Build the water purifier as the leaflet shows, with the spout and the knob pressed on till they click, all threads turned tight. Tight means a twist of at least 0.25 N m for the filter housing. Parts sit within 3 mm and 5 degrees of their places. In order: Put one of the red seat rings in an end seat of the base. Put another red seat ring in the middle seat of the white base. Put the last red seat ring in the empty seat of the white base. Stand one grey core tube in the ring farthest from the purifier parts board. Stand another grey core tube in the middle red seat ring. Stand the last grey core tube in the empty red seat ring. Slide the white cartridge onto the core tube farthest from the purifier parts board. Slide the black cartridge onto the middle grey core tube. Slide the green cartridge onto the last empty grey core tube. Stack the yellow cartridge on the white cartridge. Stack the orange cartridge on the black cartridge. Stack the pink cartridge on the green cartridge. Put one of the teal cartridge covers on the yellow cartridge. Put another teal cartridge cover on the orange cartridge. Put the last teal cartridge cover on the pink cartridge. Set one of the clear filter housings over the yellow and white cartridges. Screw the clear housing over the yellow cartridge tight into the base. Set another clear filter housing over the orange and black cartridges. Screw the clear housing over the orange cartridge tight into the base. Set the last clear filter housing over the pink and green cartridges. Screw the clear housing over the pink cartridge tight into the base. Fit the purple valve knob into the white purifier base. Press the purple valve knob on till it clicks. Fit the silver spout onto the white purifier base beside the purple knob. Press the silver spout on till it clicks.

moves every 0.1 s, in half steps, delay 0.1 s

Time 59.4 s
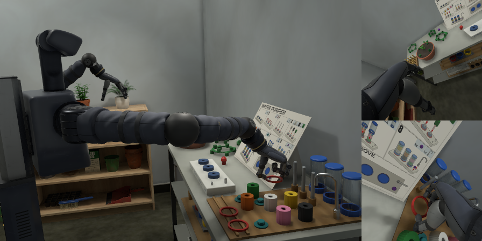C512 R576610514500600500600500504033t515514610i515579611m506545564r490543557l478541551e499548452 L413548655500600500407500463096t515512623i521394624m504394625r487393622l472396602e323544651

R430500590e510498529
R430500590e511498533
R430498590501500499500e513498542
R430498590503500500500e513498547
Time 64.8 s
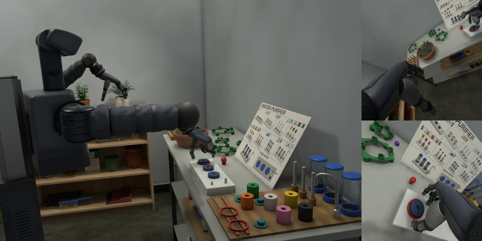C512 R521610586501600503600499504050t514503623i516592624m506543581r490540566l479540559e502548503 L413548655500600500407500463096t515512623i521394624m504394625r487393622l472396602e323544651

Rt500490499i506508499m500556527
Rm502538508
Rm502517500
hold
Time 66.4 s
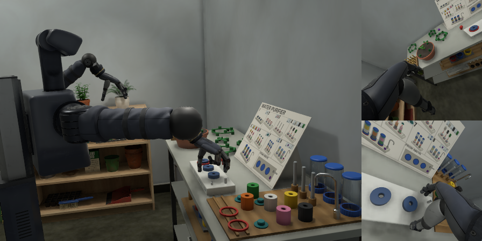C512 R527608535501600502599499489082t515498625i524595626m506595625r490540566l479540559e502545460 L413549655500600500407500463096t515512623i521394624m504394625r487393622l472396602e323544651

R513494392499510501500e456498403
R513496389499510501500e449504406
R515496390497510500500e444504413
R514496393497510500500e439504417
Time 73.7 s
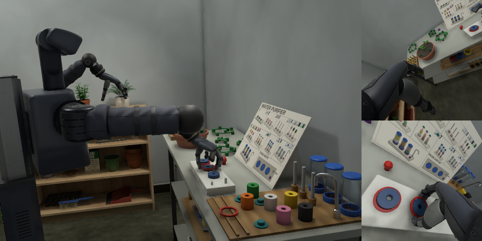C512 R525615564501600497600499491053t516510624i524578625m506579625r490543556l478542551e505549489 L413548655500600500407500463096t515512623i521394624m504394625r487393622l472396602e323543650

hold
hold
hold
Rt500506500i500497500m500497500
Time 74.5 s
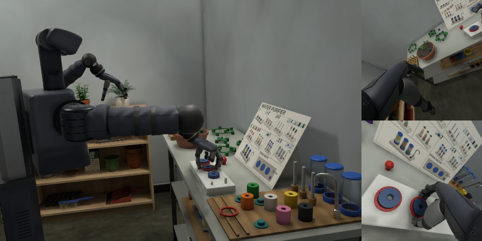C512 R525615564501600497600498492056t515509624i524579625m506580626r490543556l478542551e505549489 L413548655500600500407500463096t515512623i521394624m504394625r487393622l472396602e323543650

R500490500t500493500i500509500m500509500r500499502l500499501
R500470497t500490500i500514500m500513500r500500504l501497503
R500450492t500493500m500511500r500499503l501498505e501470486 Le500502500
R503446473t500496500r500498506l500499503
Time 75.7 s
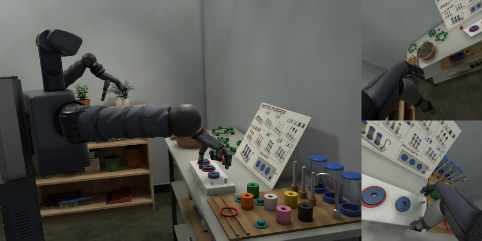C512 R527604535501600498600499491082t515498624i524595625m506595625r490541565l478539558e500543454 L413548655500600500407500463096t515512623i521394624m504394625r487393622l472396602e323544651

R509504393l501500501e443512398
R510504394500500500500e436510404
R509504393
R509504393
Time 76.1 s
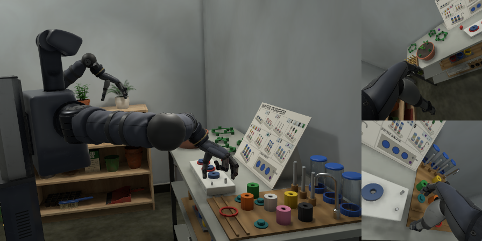C512 R530605509500600499600500491082t515498624i524595625m506595625r490541566l479539559e488545433 L413548655500600500407500463096t515512623i521394624m504394625r487393622l472396602e323544651

R510506394503500500500
R510516400
R508528410
R505542439
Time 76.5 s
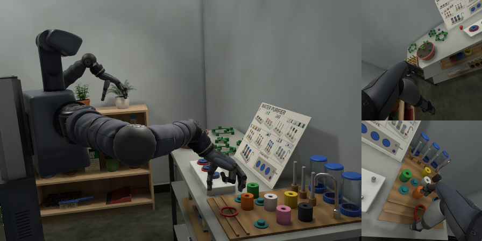C512 R531606489500600500600500491082t515498624i524595625m506595625r490541566l479539559e471548416 L413548655500600500407500463096t515512623i521394624m504394625r487393622l472396602e323544651

R503548470
R502534493
hold
hold
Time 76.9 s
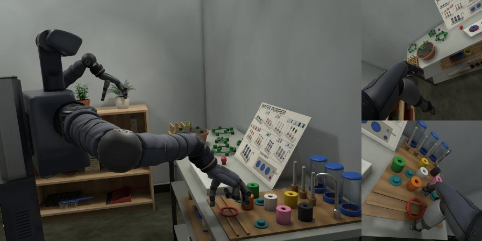C512 R532615478500600500600500491082t515498624i524595625m506595625r490541566l479539559e466549412 L413548655500600500407500463096t515512623i521394624m504394625r487393622l472396602e323544651

hold
hold
R500510500t500504500i500495500m500496500
R503520500t500505500i500494500m500495500
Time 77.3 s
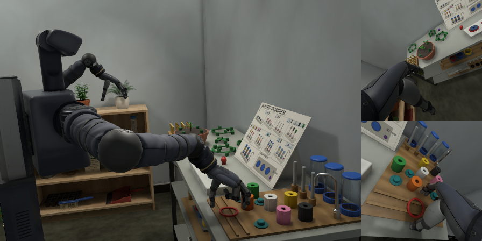C512 R532615478500600500600500491082t515498624i524595625m506595625r490541566l479539559e466549413 L413548655500600500407500463096t515512623i521394624m504394625r487393622l472396602e323544651

R503522500m500495500
R500518500t500504500i500494500m500495500
R499514499t500504500i500494500m500495500
R500510500t500504500i500495500m500495500
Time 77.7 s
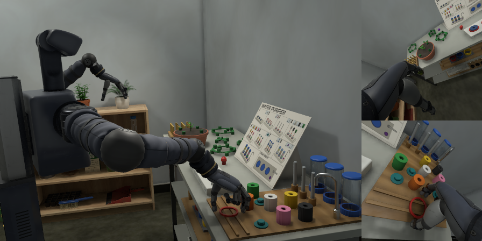C512 R533619478500600500600500491071t515503625i524589625m506589625r490541566l479539559e467549413 L413548655500600500407500463096t515512623i521394624m504394625r487393622l472396602e323544651

Rt500504500i500495500m500495500
R500502500t500504500i500495500m500495500
Rt500504500i500495500m500495500
Rt500504500i500495500m500495500
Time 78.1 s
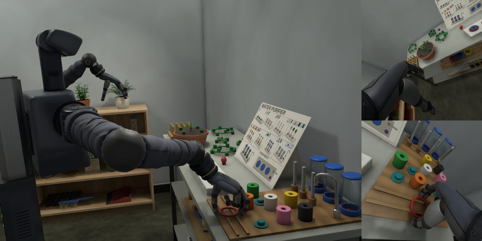C512 R533621478500600500600500491060t515508625i524582625m506583625r490541566l479539559e467549414 L413548655500600500407500463096t515512623i521394624m504394625r487393622l472396602e323544651

Rt500504500i500495500m500495500
R500498500t499500500i499500500m501500500
R500496500t500505500i500499500m500499500r500500499
R499488501t500510499i500497499m500497499r500500497l500500498
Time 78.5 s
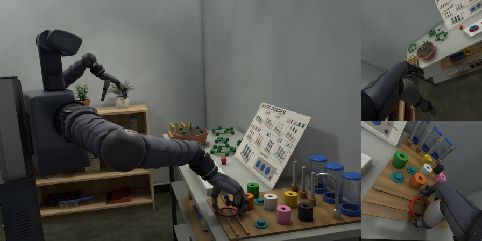C512 R533621478500600500600500491055t515509625i524579625m506579625r490541566l479539559e467549413 L413548655500600500407500463096t515512623i521394624m504394625r487393622l472396602e323544651

R498470504t501513499i500495499m500495499
R499454511i499494500r500500497l501500497
R499448525t501512499i499493500m500493499r500500497
R498452542r500500497l501501498
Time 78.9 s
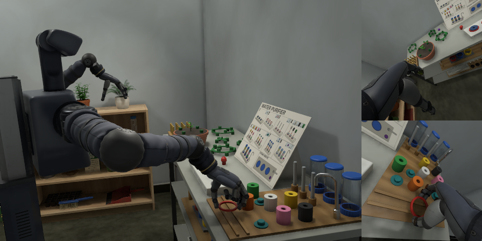C512 R533615479500600500600500491054t515511624i524579625m506580625r490541564l479539557e467549413 L413548655500600500407500463096t515512623i521394624m504394625r487393622l472396602e323544651

R496464568r500500497l500500498
R494476589r500500497l500500498
R493490600e577486568 Le499500499
R494498602r500501497l500501498e576484577
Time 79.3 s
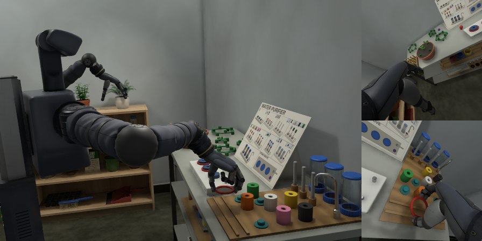C512 R532607492500600500600500491053t516511624i524579626m506579625r490540560l479540554e476548420 L413548655500600500407500463096t515512623i521394624m504394625r487393622l472396602e323544651

R494502602e572484583
R492504602
R493504600r499501498l500501498
R493504600
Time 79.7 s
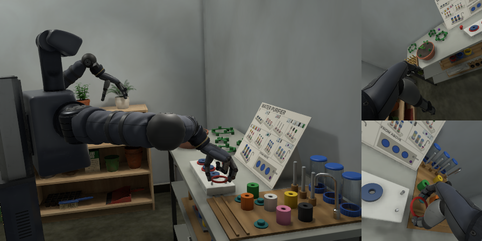C512 R530607514500600500600500491053t516511624i524579626m506579625r490541557l479540552e491545437 L413548655500600500407500463096t515512623i521394624m504394625r487393622l472396602e323544651

R493506600
R492510596
R493514579
R495516558e516502560
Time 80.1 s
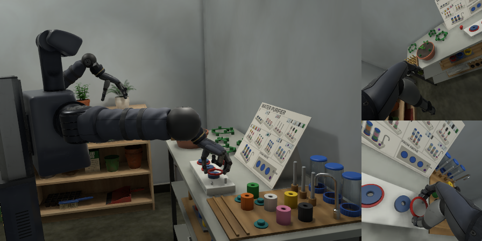C512 R529608535500600500600500491053t516511624i524579626m506579625r490542556l478541551e501545458 L413548655500600500407500463096t515512623i521394624m504394625r487393622l472396602e323544651

R498512531
hold
hold
hold
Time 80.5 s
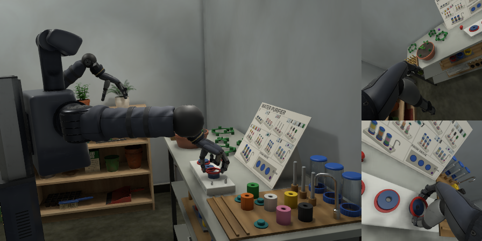C512 R528611543500600500600500491053t516511624i524579626m506579625r490542556l478541551e503546466 L413548655500600500407500463096t515512623i521394624m504394625r487393622l472396602e323544651

hold
hold
R498504504492500491500
R497508505483500483500
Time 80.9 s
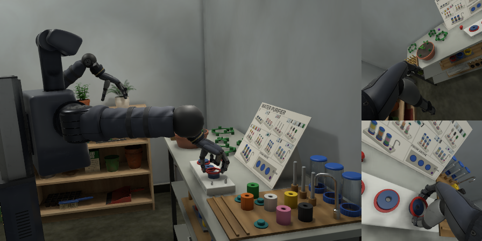C512 R528611543500600500600500491053t516511624i524579626m506579625r490542556l478541551e503546466 L413548655500600500407500463096t515512623i521394624m504394625r487393622l472396602e323544651

R497510505487500488500
R500508503495500494500
R501506499
R502504496
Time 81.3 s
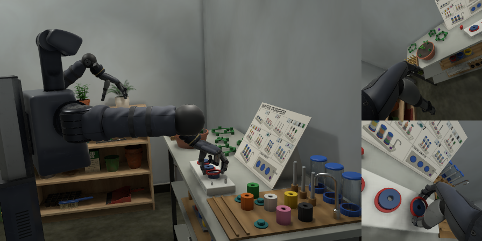C512 R528613544509599492599491492053t516511624i524579626m506579625r490542556l478541551e504546471 L413549655500600500407500463096t515512623i521394624m504394625r487393622l472396602e323544651

R502506496503500503500
R503506497507500505500
R503506497511500509500
R502506496512500511500
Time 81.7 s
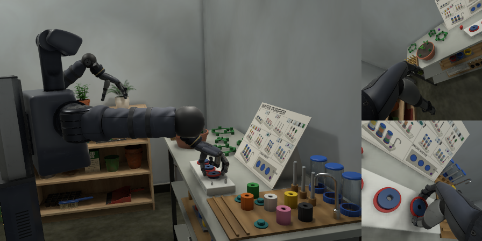C512 R528614544506600495599493491053t516511624i524579626m506579625r490542556l478541551e504547470 L413548655500600500407500463096t515512623i521394624m504394625r487393622l472396602e323544651

R501506499509500508500
R500504500
hold
hold
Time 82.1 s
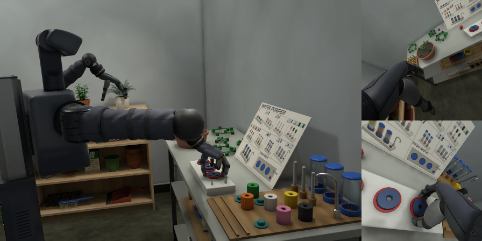C512 R528615543502600500600498491053t516511624i524578626m506579625r490542556l478541551e503548467 L413548655500600500407500463096t515512623i521394624m504394625r487393622l472396602e323544651

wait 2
R500500500500498500500t500506500i500497500m500497500
Rt499500500i500499500m500500501
Rt500498500i500501500m500501500
R500498500500502500500t500497500i500503500m500503500
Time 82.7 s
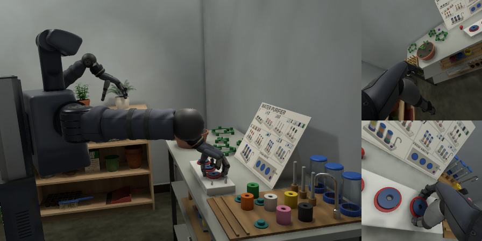C512 R528615543502600500600498492054t516510624i524579626m506580626r490542556l478541551e503548466 L413548655500600500407500463096t515512623i521394624m504394625r487393622l472396602e323544651

R500496500t500497500i500504500m500504499
R500490500t500495500i500508500m500507500r500499502l500499501
R500476500t500498500i500506500r500499506l500498505
R500464500r500499505l500499504
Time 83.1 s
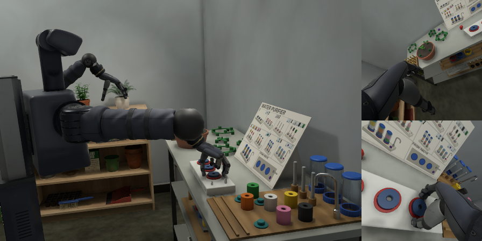C512 R528614543502600500600498491063t515506624i524584626m506584625r490542556l478541551e503548466 L413548655500600500407500463096t515512623i521394624m504394625r487393622l472396602e323544651

R500472500t500501500
R500488500r500500502l501500502
Rr500500502
Rr500500502
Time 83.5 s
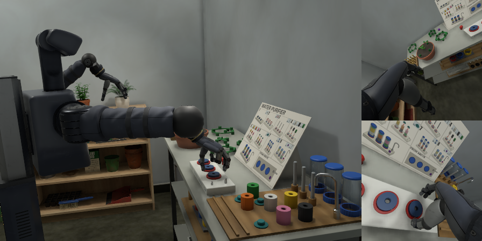C512 R528609544502600500600498491067t515505624i524587626m506587626r490541561l478540555e503546466 L413548655500600500407500463096t515512623i521394624m504394625r487393622l472396602e323544651

R504500496t500505500i500497500m500496500r500500504l500499503e499492496
R527492479t500512500i500489500m500488500e495488480 Le499500499
R550484460t500512500m500488500
R570478446t499511500i500489500m500489500
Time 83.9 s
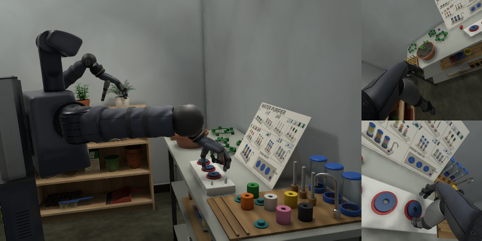C512 R531608542501600500600499491058t516510624i524584626m506583626r490540565l478539559e503545464 L413549655500600500407500463096t515512623i521394624m504394625r487393622l472396602e323544651

R579478438t499503500
R583476437t500502500i500496500
R583476437500500500500t500499500e485490462
R583474437t501508499i499495499m500495498r500500499e487486471
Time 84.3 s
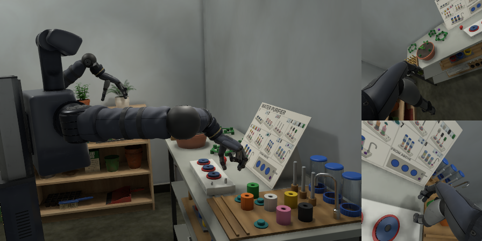C512 R546604530501600500600499491039t515519624i524573626m506572626r490541566l478539559e500544454 L413548655500600500407500463096t515512623i521394624m504394625r487393622l472396602e323544651

R583474437t500503500i500499500m500500499r500499500
R583476437500500500500m500501500
R583476437i500502500
R581476438
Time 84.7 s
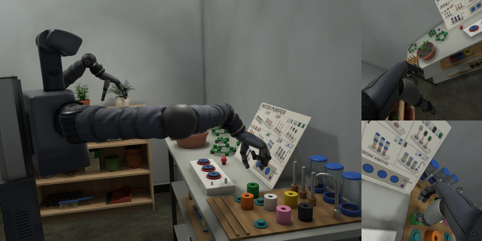C512 R564598516501600500600499491033t515523624i524571626m506571625r490540566l478539559e497542449 L413548655500600500407500463096t515512623i521394624m504394625r487393622l472396602e323544651

R581476438r500501500
R581478438
R583478437e507490520
R583480437
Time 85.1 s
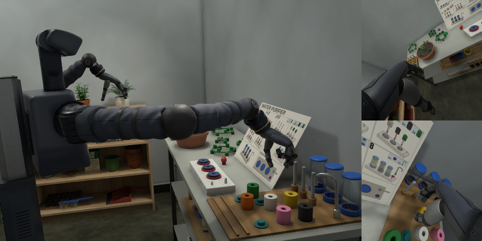C512 R582593503500600500600500491035t515522624i524572625m506572625r490540566l478539559e498542449 L413548655500600500407500463096t515512623i521394624m504394625r487393622l472396602e323544651

R581480438
R567492448
R550500460
R530504479500500500500
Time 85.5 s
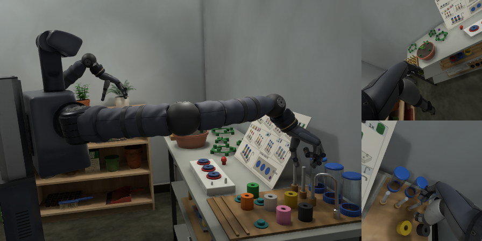C512 R598590490500600500600500491035t515522624i524572625m506572625r490541566l478539559e501542457 L413548655500600500407500463096t515512623i521394624m504394625r487393622l472396602e324545651

hold
hold
hold
R497514500t500505500i500496500m500495500
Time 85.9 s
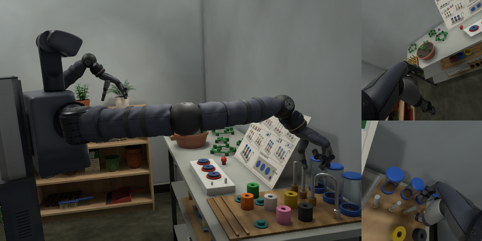C512 R602591487500600500600500491035t515522624i524572625m506572625r490541566l478539559e502543461 L413548655500600500407500463096t515512623i521394624m504394625r487393622l472396602e324545651

R497528500
R497532500t500505500i500495500m500495500
R500526500t500505500i500495500m500495500
R500518500t500504500i500495500m500495500
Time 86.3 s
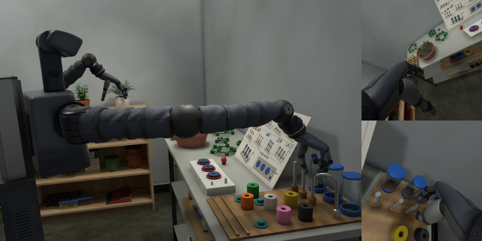C512 R602595487500600500600500491026t515527624i524568625m506567625r490541566l478539559e502545460 L413548655500600500407500463096t515512623i521394624m504394625r487393622l472396602e324545651

R500512500t500504500i500495500m500495500
R500506500t500504500i500495500m500494500
Rt500504500i500495500m500494500
Rt500505500i500495500m500494500
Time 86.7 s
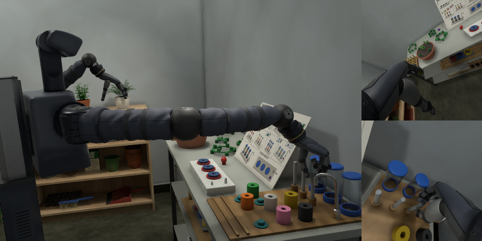C512 R602598487500600500600500491015t515532625i524562625m506561626r490541566l478539559e502546460 L413548655500600500407500463096t515512623i521394624m504394625r487393622l472396602e324545651

Rt500505500i500495500m500494500
Rt500505500i500495500m500494500
Rt499500500i500494500m500499500
R500496500t500504498i500498499m500498498
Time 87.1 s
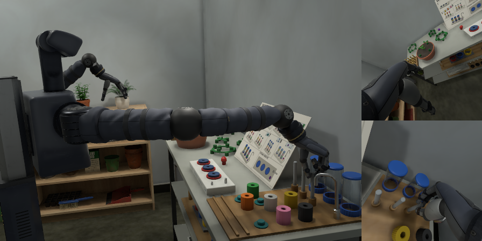C512 R602598487500600500600500491006t515535625i524556626m506555626r490541566l478539559e502546460 L413548655500600500407500463096t515512623i521394624m504394625r487393622l472396602e324545651

R500492500t500509497i499498498m500496497r500500498l501501499
R500480500t501513496i499498498m499494497r500500497l501501497
R499470501t501510497m499496498
R500460500i499496499r500500497l501500497
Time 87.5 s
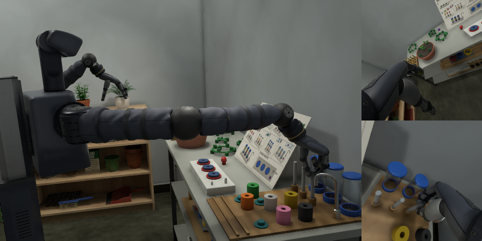C512 R602596487500600500600500491004t515536624i524556625m507554625r490541564l479539558e502545460 L413548655500600500407500463096t515512623i521394624m504394625r487393622l472396602e324545651

R496456504r500500497l501501498
R477468526t500507498i499495498l500501498e494474484
R456486550r500500497l500500498e493478474
R441496569l500500498
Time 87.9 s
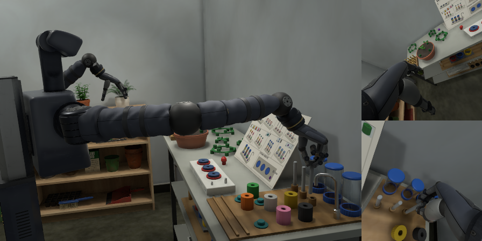C512 R600588490500600500600500491003t516537624i524556626m506554625r490541561l479540555e501541459 L413548655500600500407500463096t515512623i521394624m504394625r487393622l472396602e324544651

R436498579t501509497i498495498r500501497l500501498
R433498584t501510497i498494498m500496498l500501498
R433498584t501511496m500495498r500501498
R432498583i499493498r500501498l500501499
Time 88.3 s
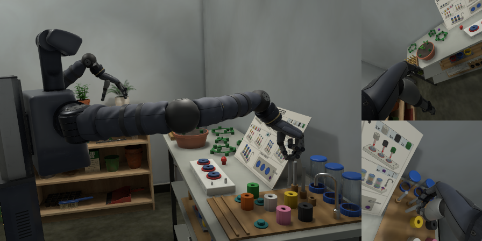C512 R587588506501600500600499491003t515537624i524556625m506554625r490541558l478541552e500539455 L413548655500600500407500463096t515512623i521394624m504394625r487393622l472396602e323544651

R432498583e505486517
R432498583t501510497r500501499
R430498584
R432500583
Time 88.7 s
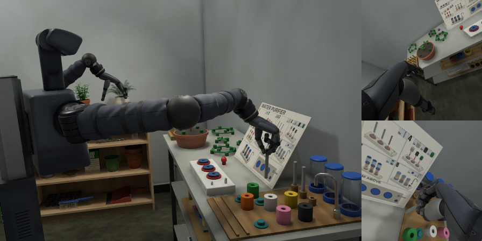C512 R572587523501600500600499491002t516538624i524556626m506553625r490542556l478542551e501537458 L413548655500600500407500463096t515512623i521394624m504394625r487393622l472396602e323543651

R433498584499500501500t500507498i498495498m500498499e510490547
R432498583e510488553
R432496583e507484553
R432496583
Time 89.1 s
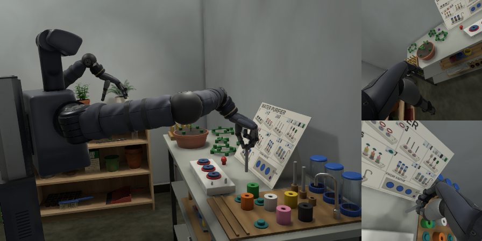C512 R557587541501600500600499491003t515537624i524556625m506554625r490542556l478542551e503536467 L413548655500600500407500463096t515512623i521394624m504394625r487393622l472396602e323544651

R432496583
R432500583
R432500583e500492572
R432498583e496488576
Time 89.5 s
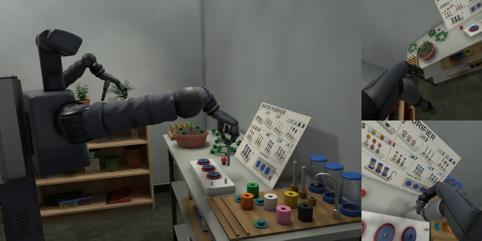C512 R543586558500600500600499491003t515537624i524556625m506554625r490542556l478542551e504534481 L413548655500600500407500463096t515512623i521394624m504394625r487393622l472396602e323544651

R433496581
R442498570
R456498556501500501500
R474500531
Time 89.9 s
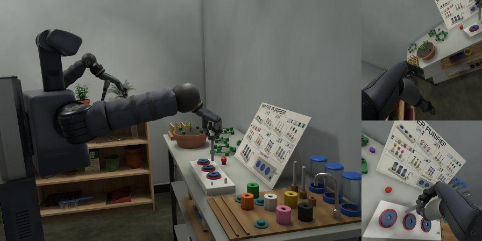C512 R530586574500600500600500491003t515537624i524556625m506554625r490542556l478542551e503533496 L413548655500600500407500463096t515512623i521394624m504394625r487393622l472396602e323544651

hold
hold
hold
hold
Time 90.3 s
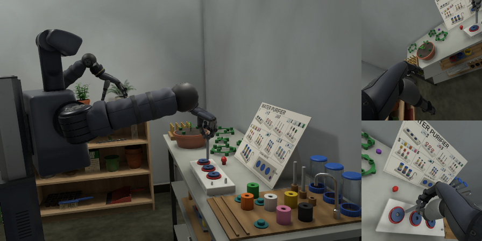C512 R526586579500600500600500491003t515537624i524556625m506554625r490542556l478542551e502533500 L413548655500600500407500463096t515512623i521394624m504394625r487393622l472396602e323544651

hold
R487500512500500497500
R474502525502500496500
R470506529503500495500
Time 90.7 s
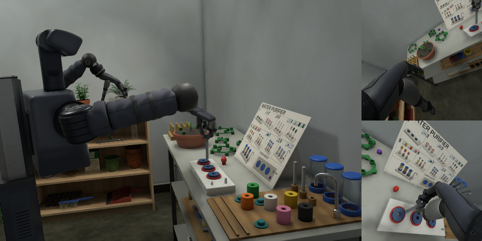C512 R524586581501600500600499491003t515537624i524556625m506554625r490542556l478542551e502533501 L413548655500600500407500463096t515512623i521394624m504394625r487393622l472396602e323544651

R476510524502500496500e493498525
R488512513
R497508503
R501510499
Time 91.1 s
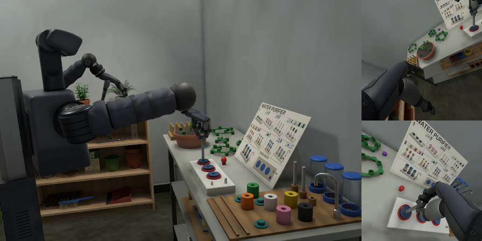C512 R520588585503600501600497491003t515537624i524556625m506554625r490542556l478542551e500533506 L413548655500600500407500463096t515512623i521394624m504394625r487393622l472396602e323544651

R501510499
R500516500
R500518500
R500512500
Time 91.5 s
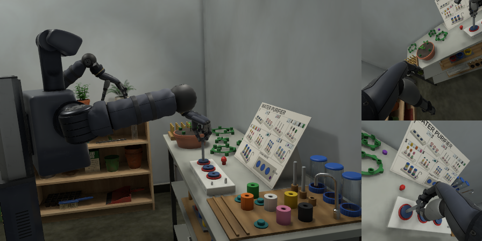C512 R520591585503600501600497491003t515537624i524556625m506554625r490542556l478542551e501534506 L413548655500600500407500463096t515512623i521394624m504394625r487393622l472396602e323544651

hold
R499500499
hold
Rt500505498i499495498m500499499
